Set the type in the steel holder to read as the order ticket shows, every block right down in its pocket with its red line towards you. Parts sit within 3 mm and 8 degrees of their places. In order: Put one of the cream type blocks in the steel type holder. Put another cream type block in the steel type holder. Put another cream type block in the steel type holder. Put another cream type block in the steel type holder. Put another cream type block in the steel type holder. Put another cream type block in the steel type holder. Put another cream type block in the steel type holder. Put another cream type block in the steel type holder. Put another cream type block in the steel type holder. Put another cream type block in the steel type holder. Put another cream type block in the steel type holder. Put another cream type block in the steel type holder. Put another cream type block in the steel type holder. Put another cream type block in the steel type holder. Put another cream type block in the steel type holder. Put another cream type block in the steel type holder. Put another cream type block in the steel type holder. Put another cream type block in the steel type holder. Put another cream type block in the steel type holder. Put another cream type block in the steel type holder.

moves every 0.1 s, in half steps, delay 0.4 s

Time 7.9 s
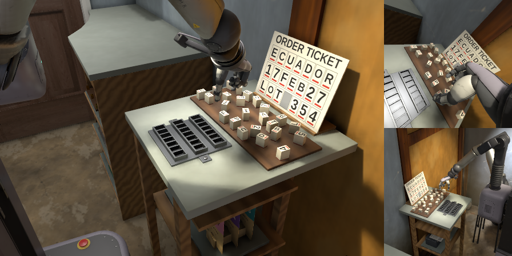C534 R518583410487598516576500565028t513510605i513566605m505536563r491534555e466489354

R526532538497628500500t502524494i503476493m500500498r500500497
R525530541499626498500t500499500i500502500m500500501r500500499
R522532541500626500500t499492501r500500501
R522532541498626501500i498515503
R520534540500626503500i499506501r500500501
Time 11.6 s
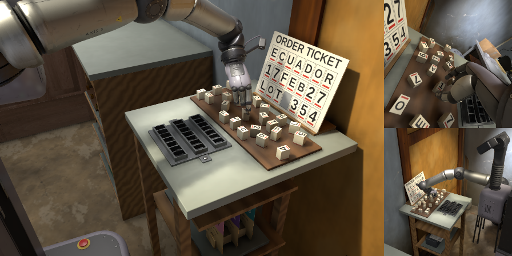C534 R532604429517599500502500400021t512516604i513563606m505536563r492534555e476531404

R497512500
hold
R497504500
hold
hold
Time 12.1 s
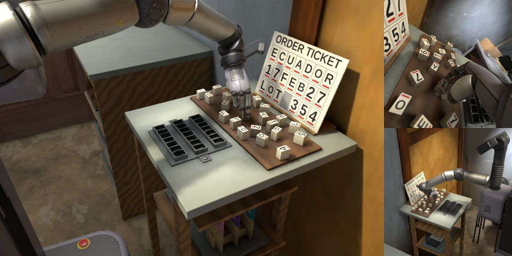C534 R532607429517599500502500400021t512516604i513563606m505536563r492534555e476533405

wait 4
Rt500508501i500491500
Rt500503500i500495500
Rt500506499i500493499m500500498r500500499
R498496501t500505500i500494500m500501500r500500501
R498490501t500503500i500495500m500501500r500500501
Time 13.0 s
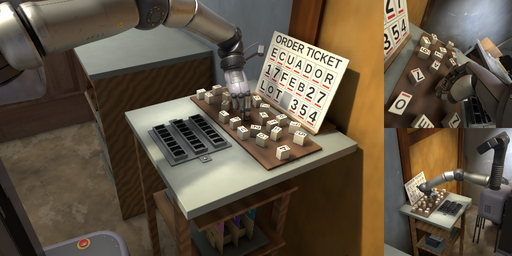C534 R532608429517599500502500400021t512516604i513563606m505536563r492534555e476534405

R498480501t500499500i500499500m500500501
R497466500t501504499i501495498m500500498r500500498
R497452500502498499500i501496498m500500497
R489446498502488499500t501508499i501494499r500500497
R478446497500474500500i500495499m500500497
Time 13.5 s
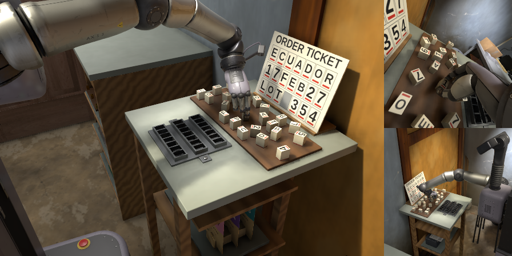C534 R532608429517599500502500400012t512521605i513555606m505537562r492534556e476533405

R458460493499448498500i500494499r500500498e476388478
R441474491499426498500m500500497r500500498e464376472
R425486488499404498500e454372467
R412494485500390500500e446380463
R405498485498382501500t500506498r500501498
